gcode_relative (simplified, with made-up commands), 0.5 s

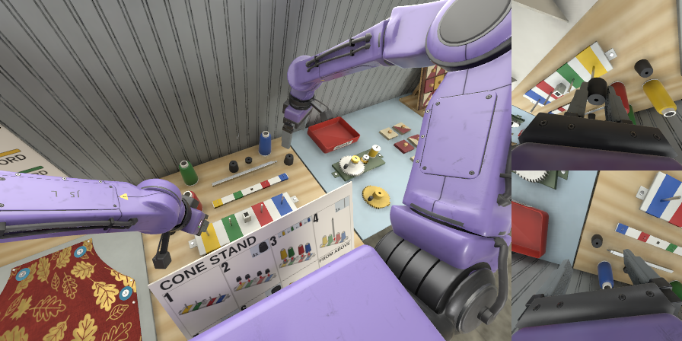R 520 -360 144, 0 0 -100, -50 87 0, 94. L 371 20 112, 19 -17 -97, 70 71 1, 33. Base. Head -25 54. Camera 116 -32 635, 53 -25 -81, -42 -91 0

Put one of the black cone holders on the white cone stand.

T2 G91 G1 X-0.3 Y-2.4 Z-9.3 A0.0 B0.0 C0.0 S23.2
